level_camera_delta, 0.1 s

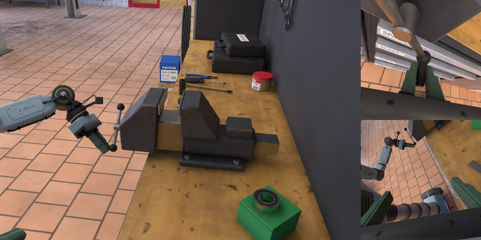R -179 172 156, -5 64 76, 89 38 -26, 110. L -229 555 757, 65 68 -34, -12 -35 -93, 16. Camera 1449, 1 51 86, 100 -2 0

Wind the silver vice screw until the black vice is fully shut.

R501500500 L507527549501499501495
